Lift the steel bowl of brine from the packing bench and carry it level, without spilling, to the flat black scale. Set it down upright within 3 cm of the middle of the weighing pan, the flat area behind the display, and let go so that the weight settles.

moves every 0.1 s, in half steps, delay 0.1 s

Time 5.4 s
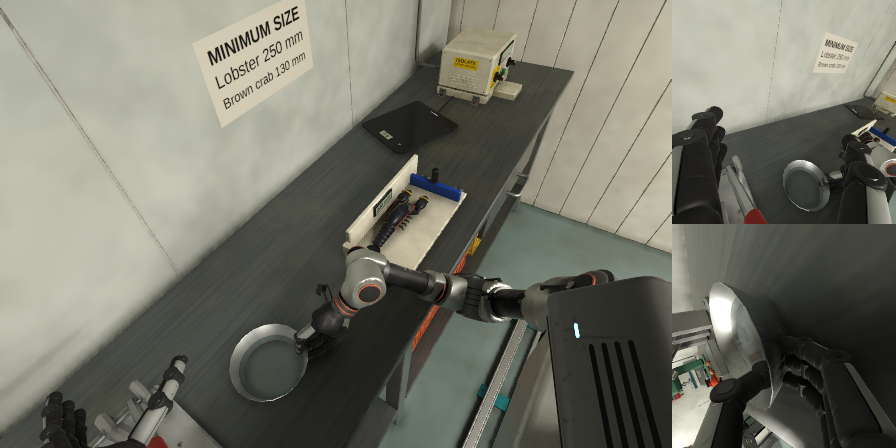C547 R462708347434569471564572528000t500491644i523503645m500508646r477503645e571710375 L419618294472520594594489531126t500576645i523426647m500426647r477426647e432673190

R500482500
R500466500
R503448499
R503428499
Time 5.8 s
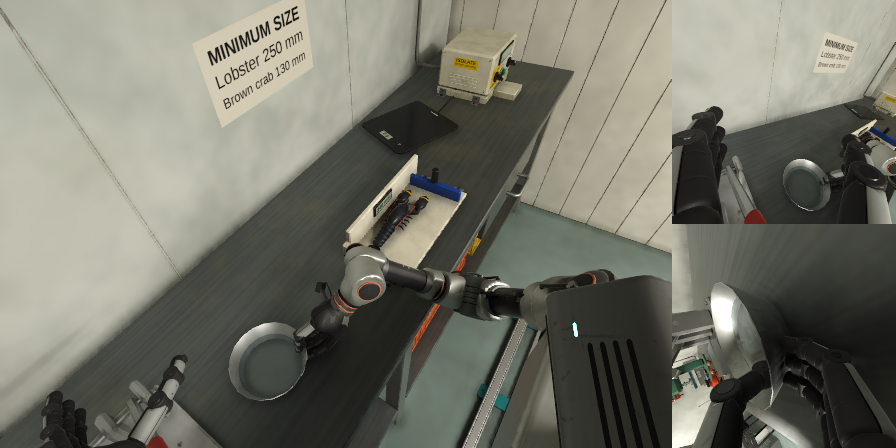C547 R462705347434570471564572528000t500491644i523504645m500508646r477504645e569709376 L419618294472521594594489531126t500576645i523426647m500426647r477426647e432673190

R500416500e460474513
R500412500
R500416500
R500426500
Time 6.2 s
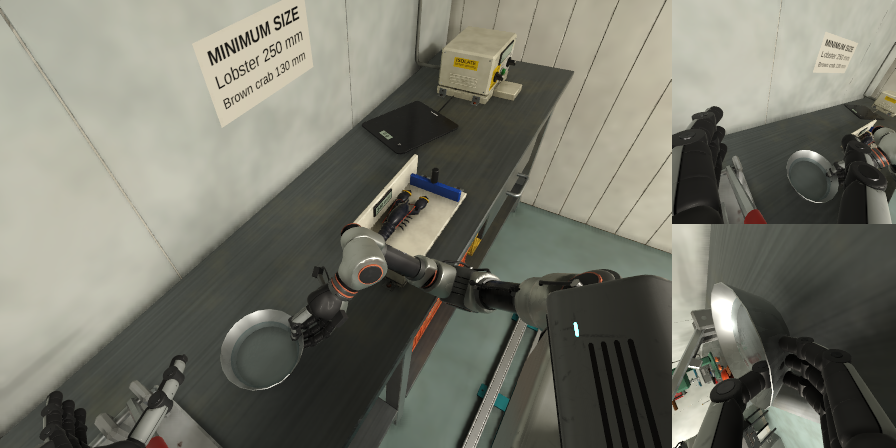C547 R462688347434570471564572528000t500491644i523504645m500509646r477504645e561703380 L419618294472521594594489531126t500576645i523426647m500426647r477426647e432673190

R500442500
R500460500
R500476500
R502488501t500525485m500482491
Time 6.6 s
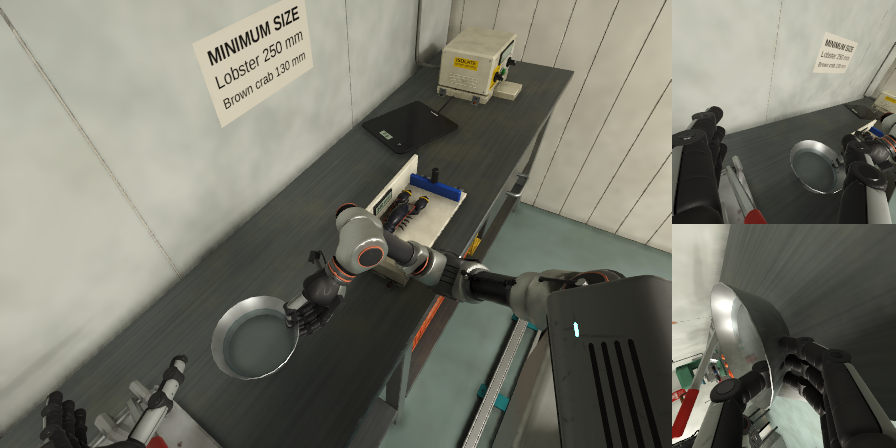C547 R462675347434570471564572528000t500491644i523504645m500509646r477504645e553696383 L419618294472521594594489531126t500576645i523426647m500426647r477426647e432673190

hold
R502498501498500504500
hold
R500496500498500504500
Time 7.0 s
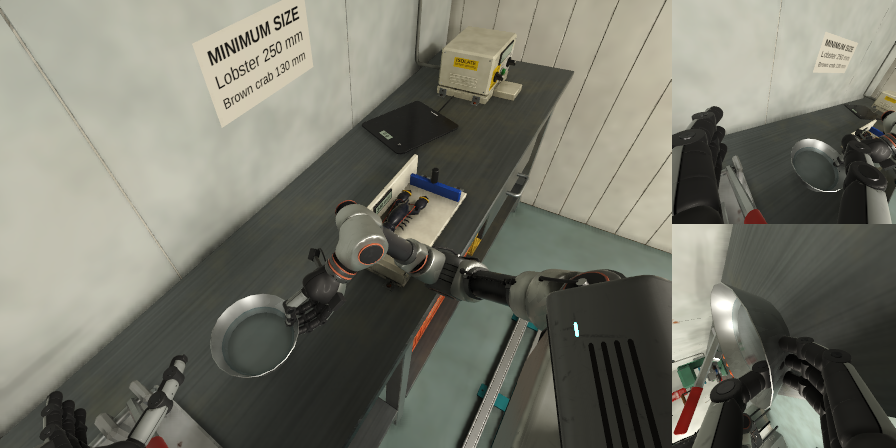C547 R462674347434570471564572528000t500491644i523504645m500508646r477504645e553695384 L419618294472521594594489531126t500576645i523426647m500426647r477426647e432673190

B500495498
B500487495
B500478491
B500469488
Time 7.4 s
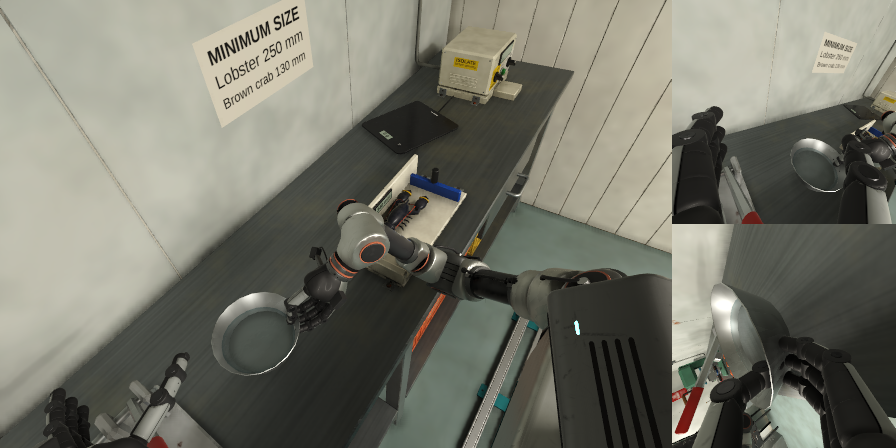C547 R464674349434569472564572528000t500491644i523504645m500508646r477504645e555695385 L420618296473520594595488530126t500576645i523426647m500426647r477426647e433673193

R507498505 B501461485
B501454482
B501448479
B503442477
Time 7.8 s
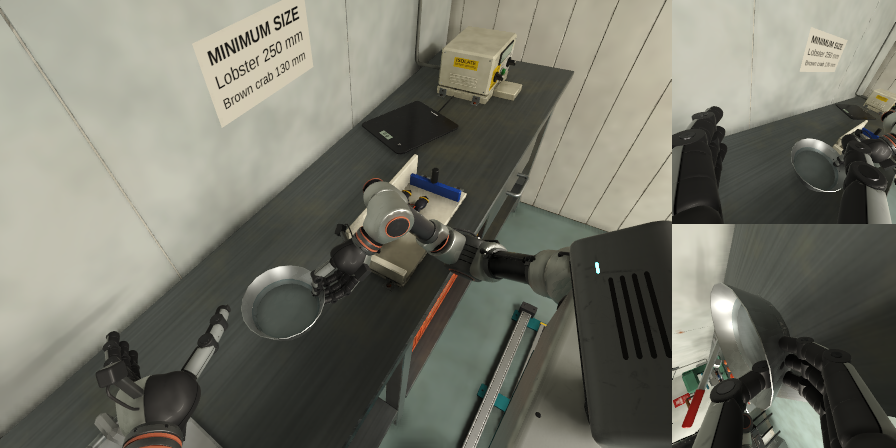C547 R478674367433569475565572525000t500491644i523504645m500508646r477504645e571695399 L432618316477520595596489526126t500576645i523426647m500426647r477426647e440673212

B505438476
B506435475
B507433473
R501498498498500504500 B508433473
